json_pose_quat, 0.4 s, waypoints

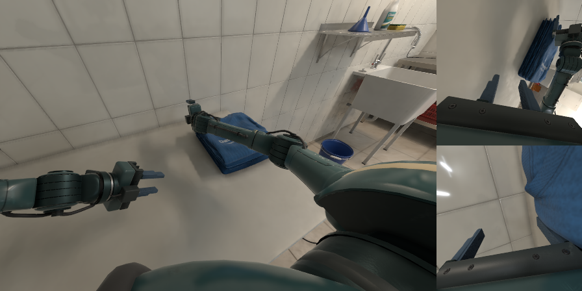R 766 -243 927, 96 -9 -28, -28 1 -96, 110. L 442 -10 914, 26 -72 -64, 21 -61 77, 41. Base. Head -28 40. Camera 104 -40 1296, 68 -36 -64, -47 -88 0
{"right": {"position": [0.766, -0.243, 0.927], "rotation": [0.401, -0.545, 0.584, -0.447], "gripper": 0.110}, "left": {"position": [0.442, -0.010, 0.914], "rotation": [0.417, 0.893, 0.153, 0.073], "gripper": 0.041}, "base": [0.000, 0.000, 0.000], "head": [-0.489, 0.698]}

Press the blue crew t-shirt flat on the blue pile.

{"right": {"position": [0.766, -0.252, 0.926], "rotation": [0.401, -0.545, 0.585, -0.447]}, "left": {"rotation": [0.417, 0.893, 0.154, 0.072]}}
